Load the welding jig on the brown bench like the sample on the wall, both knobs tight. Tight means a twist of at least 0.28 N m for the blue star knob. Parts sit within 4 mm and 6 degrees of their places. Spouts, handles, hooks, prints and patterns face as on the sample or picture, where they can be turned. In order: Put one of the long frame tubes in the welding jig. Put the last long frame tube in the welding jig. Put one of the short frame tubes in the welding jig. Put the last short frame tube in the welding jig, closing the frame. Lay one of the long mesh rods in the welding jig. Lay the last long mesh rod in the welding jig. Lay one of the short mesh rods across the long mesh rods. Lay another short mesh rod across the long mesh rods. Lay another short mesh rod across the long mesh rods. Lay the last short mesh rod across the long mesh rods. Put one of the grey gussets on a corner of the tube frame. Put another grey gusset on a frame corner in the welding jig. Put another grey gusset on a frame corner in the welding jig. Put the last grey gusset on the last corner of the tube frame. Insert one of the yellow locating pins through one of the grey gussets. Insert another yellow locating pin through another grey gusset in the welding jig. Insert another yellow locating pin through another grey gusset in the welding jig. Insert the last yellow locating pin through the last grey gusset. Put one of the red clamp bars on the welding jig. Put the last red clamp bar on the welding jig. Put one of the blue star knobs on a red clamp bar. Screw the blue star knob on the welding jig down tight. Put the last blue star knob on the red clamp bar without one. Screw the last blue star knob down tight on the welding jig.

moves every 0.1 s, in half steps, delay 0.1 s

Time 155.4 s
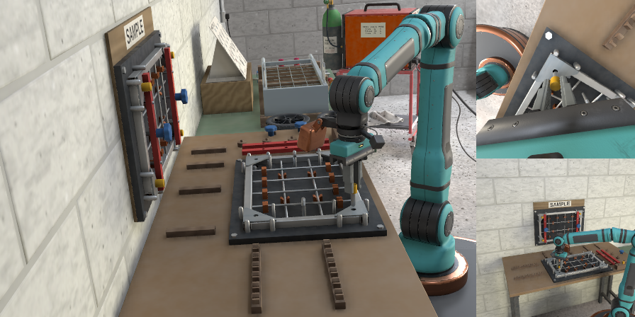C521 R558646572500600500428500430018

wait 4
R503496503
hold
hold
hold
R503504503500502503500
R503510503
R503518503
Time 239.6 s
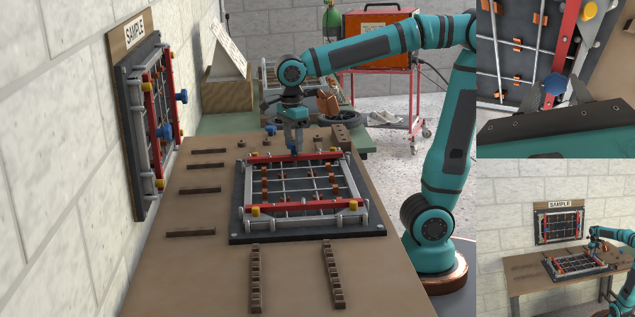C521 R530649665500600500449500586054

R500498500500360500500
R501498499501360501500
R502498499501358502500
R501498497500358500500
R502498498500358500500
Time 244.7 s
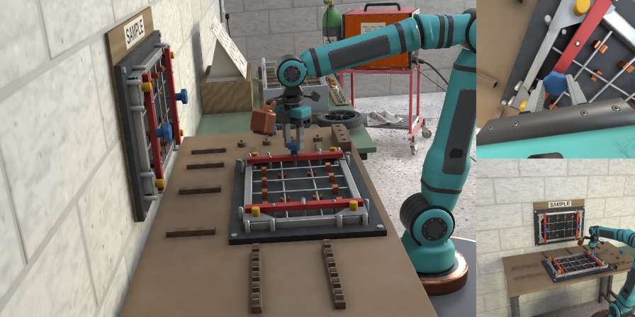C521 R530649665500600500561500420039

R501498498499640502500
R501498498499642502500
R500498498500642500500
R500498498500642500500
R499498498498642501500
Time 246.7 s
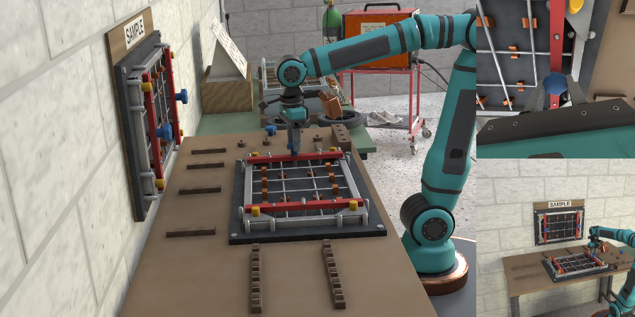C521 R530649665500600500476500597039

hold
R500498500501500502514
hold
hold
R502498500500498500500
hold
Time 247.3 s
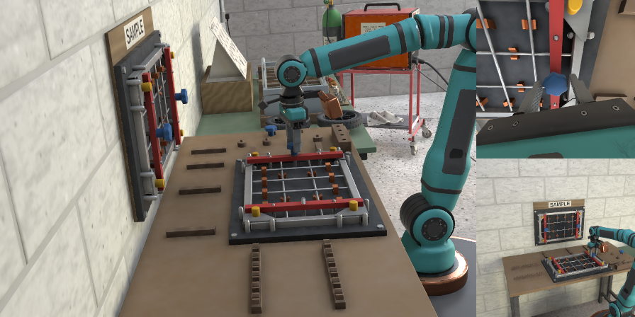C521 R530649665500600500477500597053

hold
hold
R500498498500456500500
R500498498500410500500
R501498498500374500500
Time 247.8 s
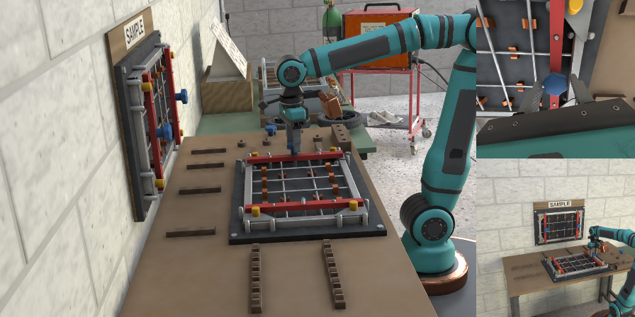C521 R530649665500600500473500596053

R502498501500362500500
R502498501500360500500
R500498500500358500500
R502498499501358502500
R501498497501358502500
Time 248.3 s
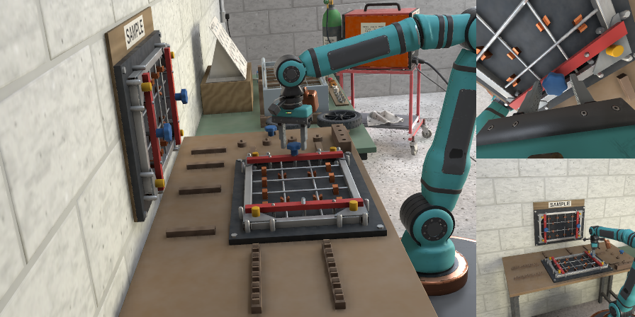C521 R529649665500600500406500534053

R502498498500360502500
R502498498500360500500
R502498501500360500500
R503498499500358500500
R503498500500358500500
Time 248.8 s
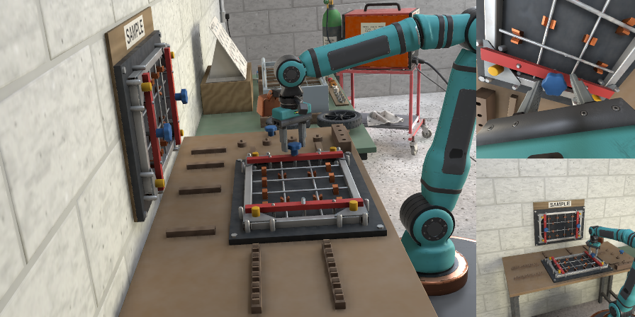C521 R529649664500600500421500439053

R502498499500358500500
R502498499500360500500
R502498499498360501500
R504498500498360500500
R504498500498360500500
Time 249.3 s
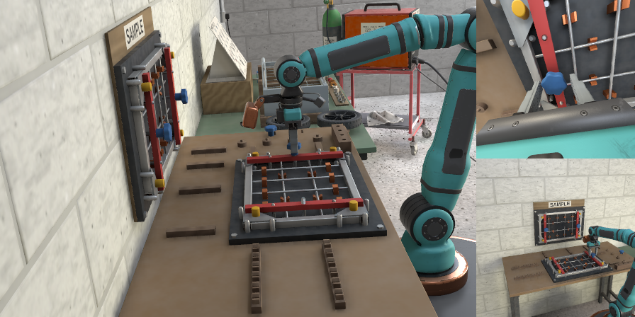C521 R529649664500600501510501400053

R504498501500360500500
R502498501500358500500
R502498501500358500500
R503498500500358500500
R503498501500360500500
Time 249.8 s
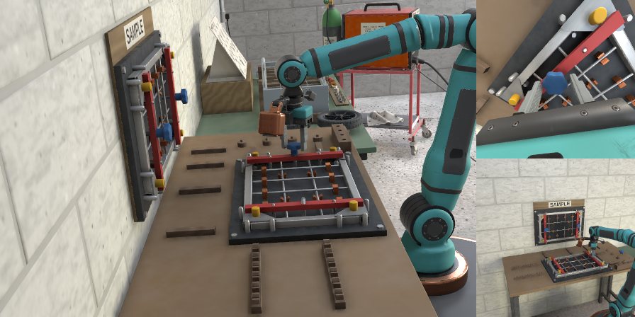C521 R530649664500600500589500455053

R502498501500360500500
R502498502500360500500
R502498500500366498500
R502498501501404498500
R502498501501446498500
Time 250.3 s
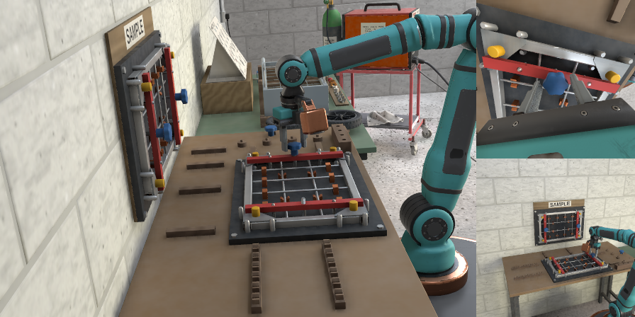C521 R530649665499600500586501551053

R502498501500482500500
hold
hold
hold
R501498499500500500460
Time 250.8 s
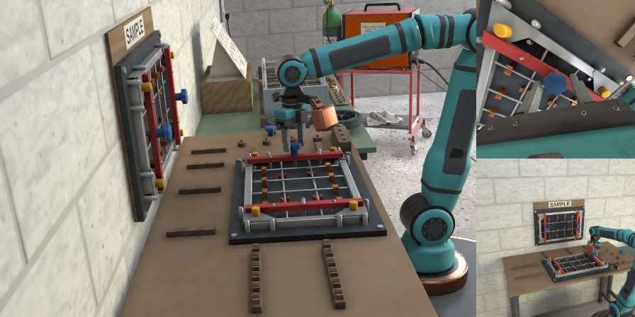C521 R530649665500600500572500569053

R501498499500500500460
R501498499500500500460
hold
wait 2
R501498499500546500500
R501498499500590500500
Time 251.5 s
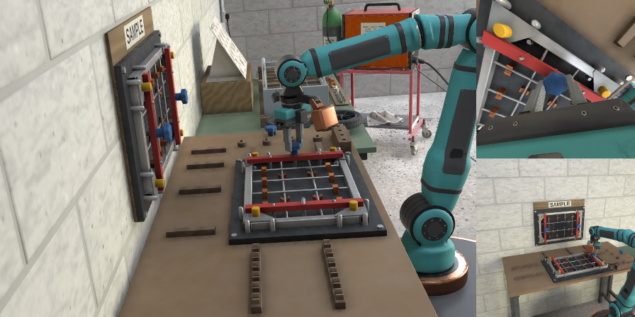C521 R530649665500600500572500569039

R501498499500626500500
R501498498500638500500
R501498498500640500500
R502498498500640502500
R502498498500640502500
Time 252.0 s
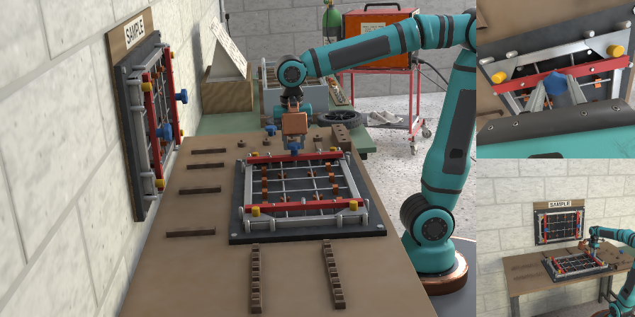C521 R530649665500600500599500488039

R502498498500640500500
R501498497500642500500
R500498497498642501500
R500498497499642501500
R499498497499640502500
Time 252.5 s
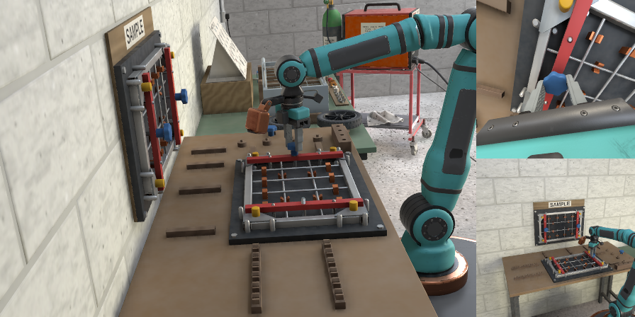C521 R530649665500600500543500410039

R501498498499640502500
R500498498500640502500
R500498498500642502500
R499498498501642502500
R499498498501640502500
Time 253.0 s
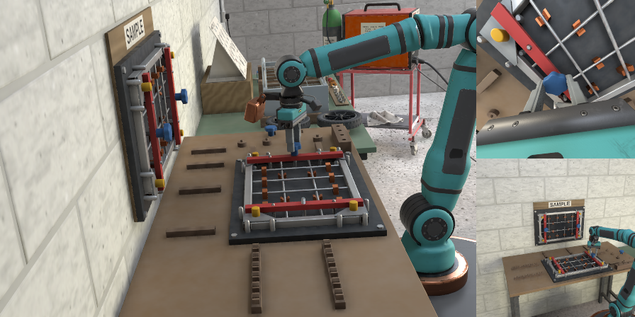C521 R530649665500600500447500415039

R499498498500640500500
R498498499500640500500
R498498499500642500500
R501498498500640500500
R500498498500640500500
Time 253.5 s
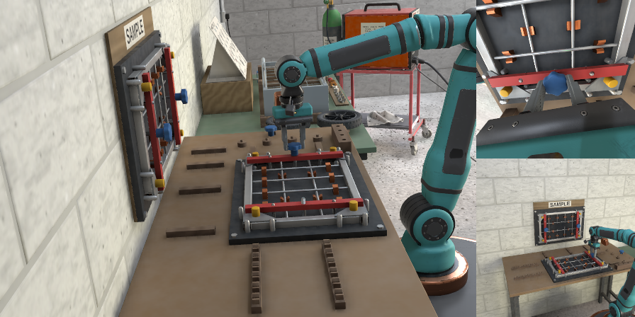C521 R530649665500600500400500499039

R500498500500640500500
R500498500500642500500
R500498500500642500500
R500498500500634500500
R500498500500596500500
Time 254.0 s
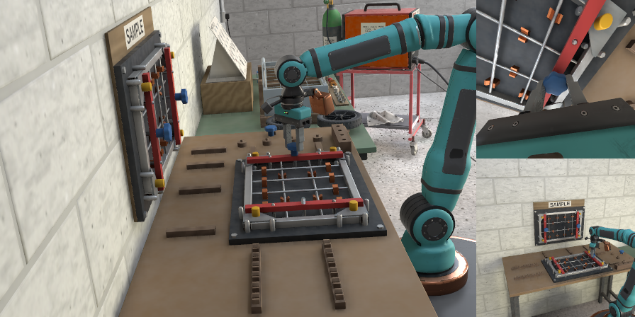C521 R530649665500600500446500584039

hold
R500498500500518500500
hold
hold
hold
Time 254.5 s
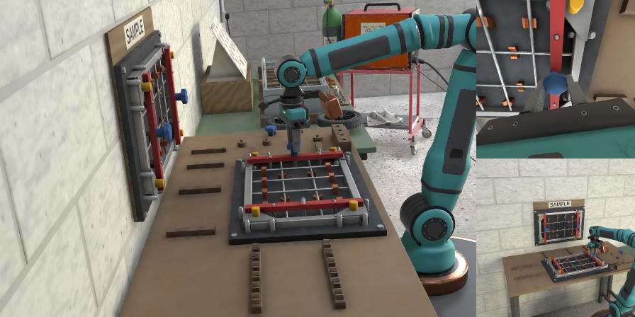C521 R530649665500600500476500597039

R500498500500500502514
hold
hold
R502498500500498500500
hold
hold
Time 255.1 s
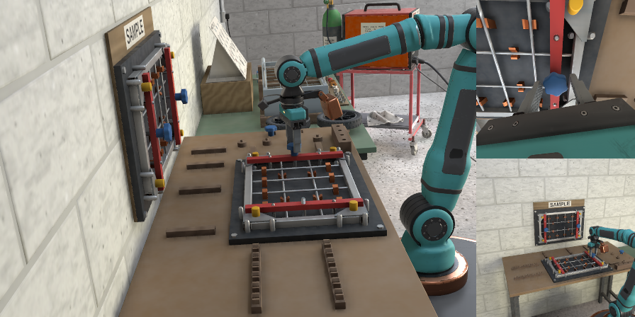C521 R530649665500600500476500597053

hold
R502498499500456500500
R502498499500410500500
R501498498500374500500
R500498500502362501500
R500498500502360501500
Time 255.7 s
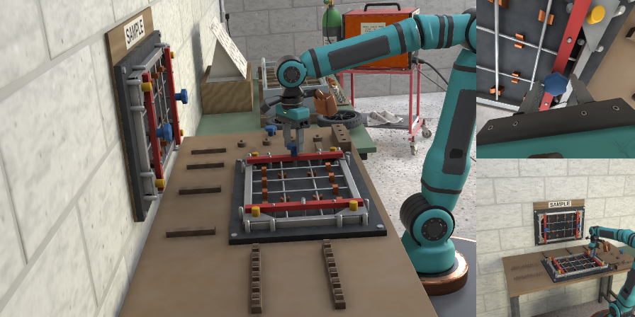C521 R530649665500600500441500581053

R500498500501358501500
R502498499500358500500
R502498499500358500500
R502498500500360500500
R502498498500360502500
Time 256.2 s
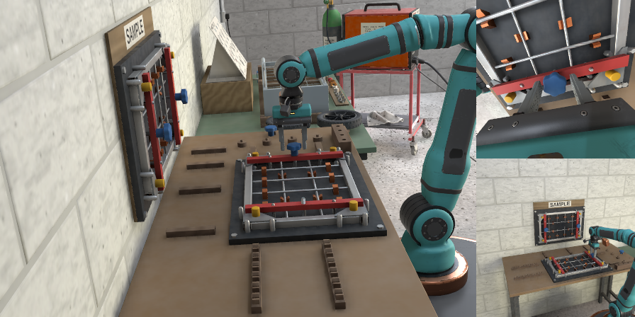C521 R529649665500600500400500494053

R502498499499360502500
R503498499500358500500
R503498500500358500500
R502498499500358500500
R502498499500360500500
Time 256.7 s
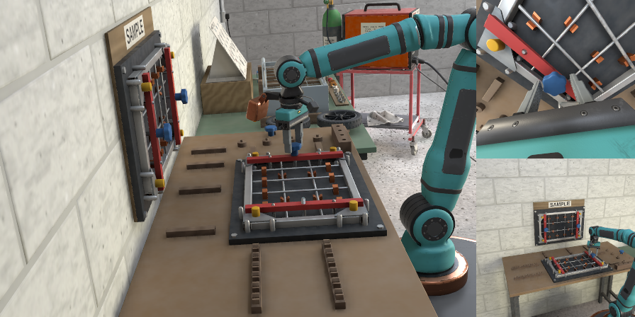C521 R529649664500600500452500412053

R502498499500360500500
R504498500500360500500
R504498500500360500500
R504498501498358499500
R502498501498358499500
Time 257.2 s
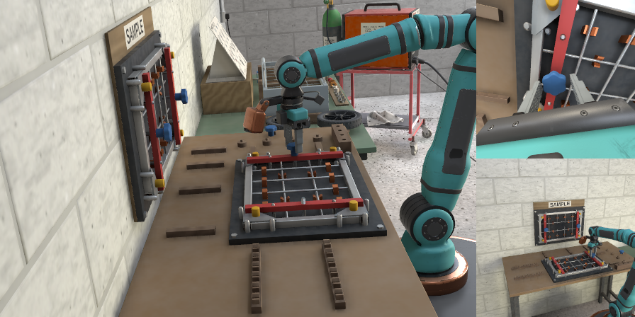C521 R530650664500600501548501412053

R502498501498358499500
R503498500500360500500
R503498501500360500500
R502498501500360500500
R502498502500360500500
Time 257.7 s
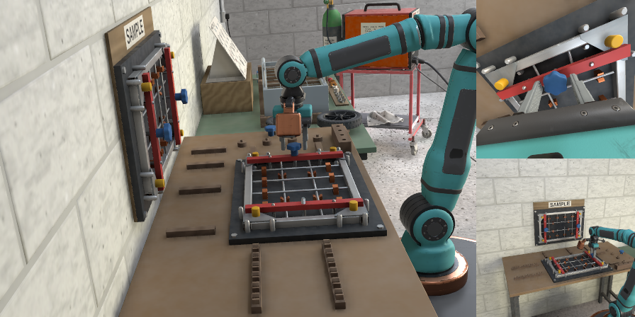C521 R530649664500600500600500494053

R502498500500366500500
R502498501500404500500
R503498499501446498500
hold
hold
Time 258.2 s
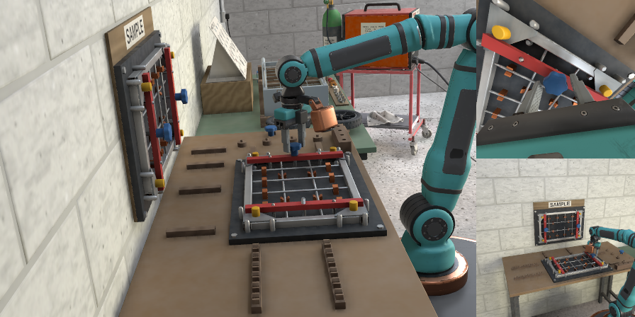C521 R530649665499600500573500569053

hold
hold
R501498501499502501460
R501498501499500501460
R501498501500500500460
R500498500500500500490
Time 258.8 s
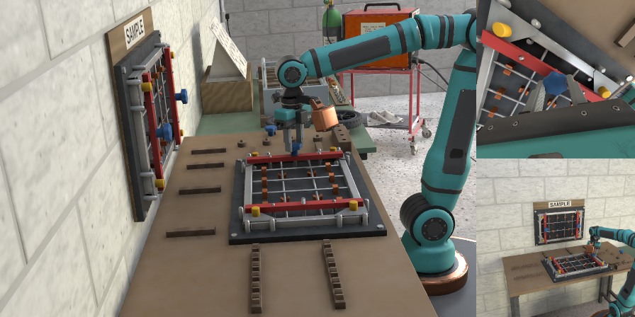C521 R530649665500600500572500570040

R500498500500500500490
R500498500500500500490
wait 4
R501498499500546500500
R501498499500592500500
R501498499500632500500
R501498498499642502500
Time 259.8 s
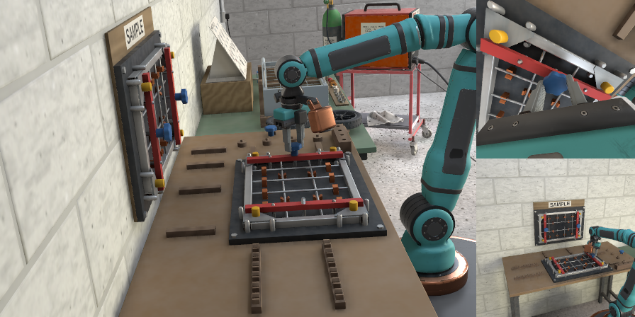C521 R530650665500600500584500555039

R501498498499644502500
R500498498500646502500
R502498498500646502500
R501498498500646502500
R502498499501644502500
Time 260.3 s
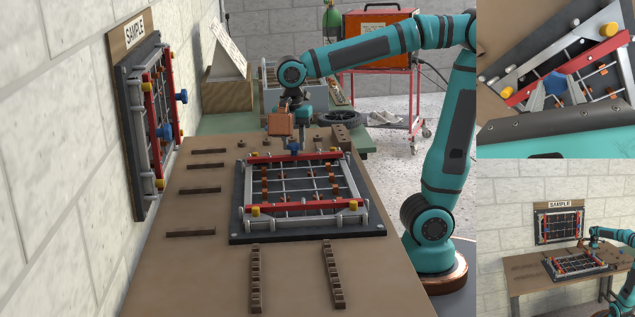C521 R530650665500600500590500456039

R502498499500646500500
R501498498500646500500
R501498498500646500500
R501498498500644500500
R500498498500644500500
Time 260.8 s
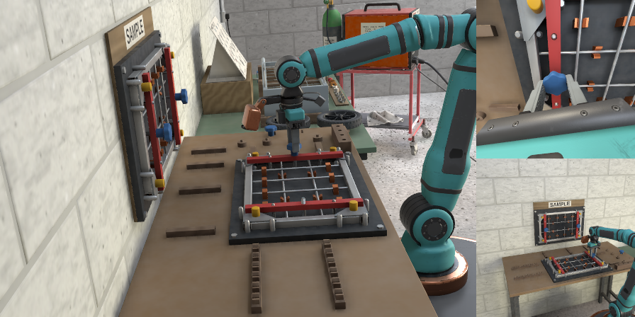C521 R530650665500600500508500400039

R500498498500646500500
R501498497500646500500
R501498497500646500500
R500498497500644500500
R501498498500646500500
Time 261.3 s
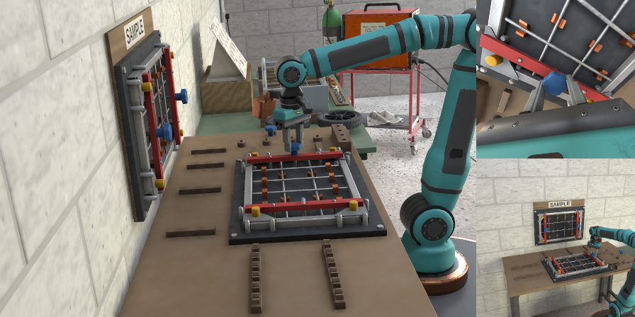C521 R530650665500600500418500442039

R501498498500638500500
R500498498500600500500
R500498498500554500500
hold
hold
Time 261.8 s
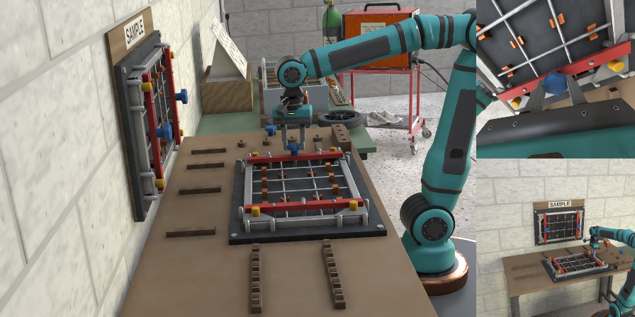C521 R530650665500600500402500522039

hold
hold
R500498498500530500500
R500498498500560500500
R499498498500586500500
R499498498500590500500
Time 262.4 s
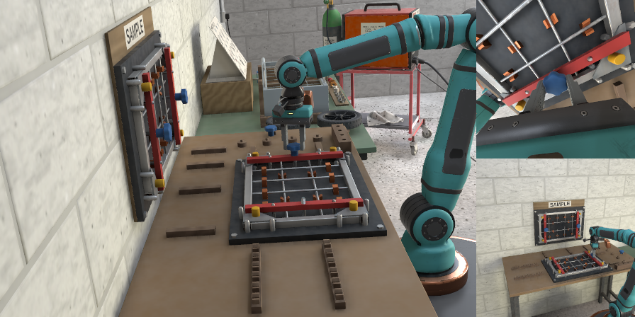C521 R530650665500600500407500536039

R499498498500566500500
hold
R499498499499512501500
hold
hold
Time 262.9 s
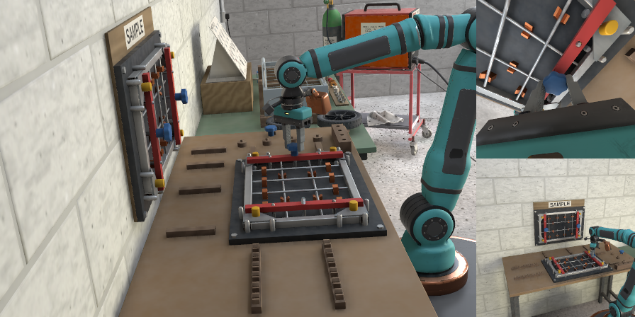C521 R530650665500600501430500571039

R499498499499528501500
R499498499499558501500
R499498499499582501500
R498498499499584502500
R500498500499562502500
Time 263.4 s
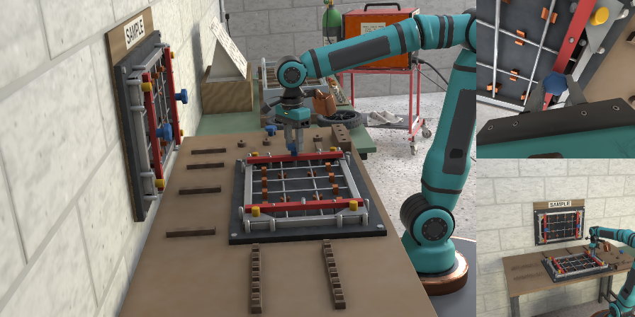C521 R530650665500600500450500587039

hold
R500498500499512502500
hold
hold
hold
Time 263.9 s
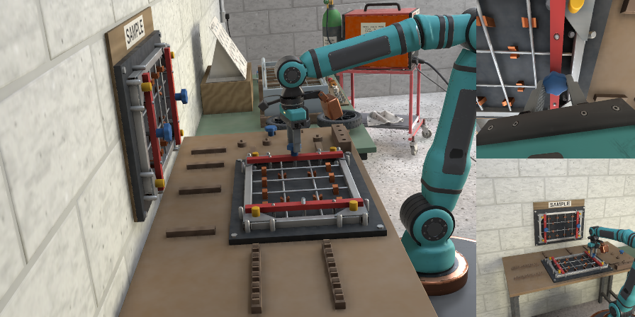C521 R530650665500600500476500597039

R500498500500498502515
hold
hold
hold
R502496499500500500500
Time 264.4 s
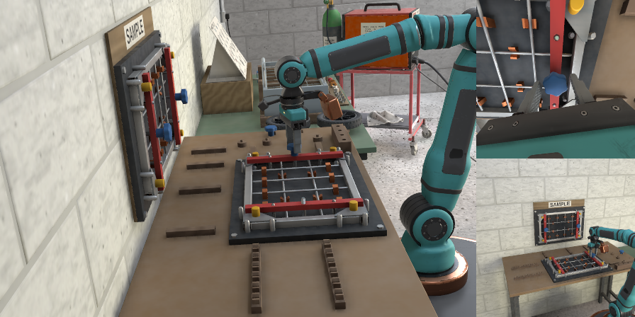C521 R530650665500600500475500597054

hold
hold
hold
R502498500500462500500
R500498500500422500500
R500498500500390500500
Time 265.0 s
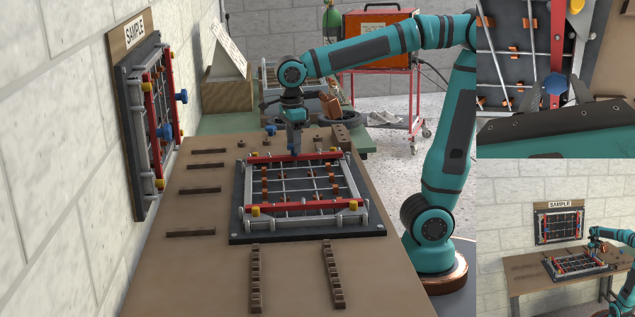C521 R530650665500600500472500596054

R500498500500380500500
R500498500502378501500
R500498500501384501500
R502498499501416502500
hold
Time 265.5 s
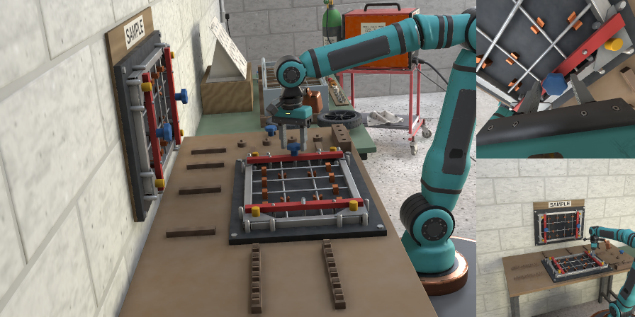C521 R529650665500600500411500546054

hold
hold
R502498501500500500500
hold
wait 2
R502498499500500500460
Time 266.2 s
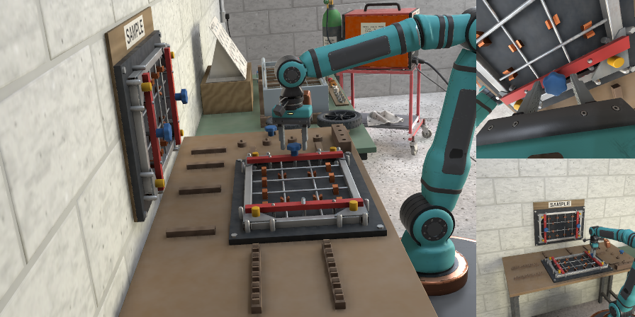C521 R530650665500600500404500527054

R502498499500500500460
R502498499500500500460
R500498500500500500490
R500498500500500500490
R500498500500500500490
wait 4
R500498500500532500500
R500498500500562500500
R500498500500588500500
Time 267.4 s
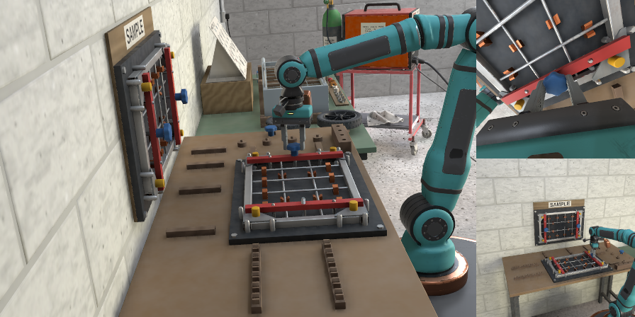C521 R530650665500600500404500529039

R500498500500590500500
R500498500500568500500
hold
hold
hold
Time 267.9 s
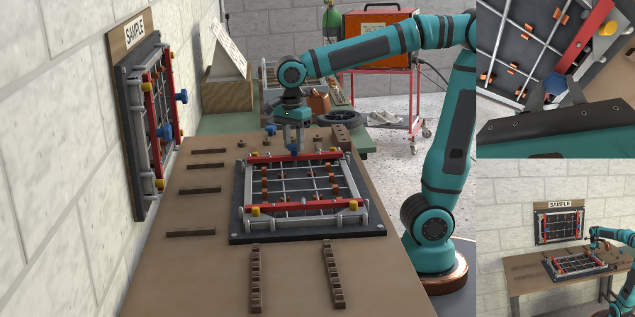C521 R530650665500600500431500573039

hold
R500498500499528501500
R500498500499556501500
R502498501499580502500
R502498501499582502500
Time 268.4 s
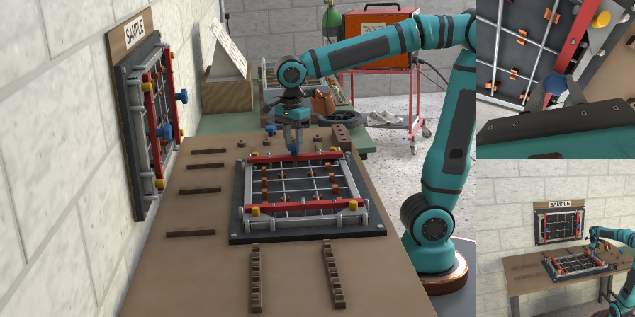C521 R530650665500600500446500584039

R502498501500560500500
R502498501500534500500
hold
hold
hold
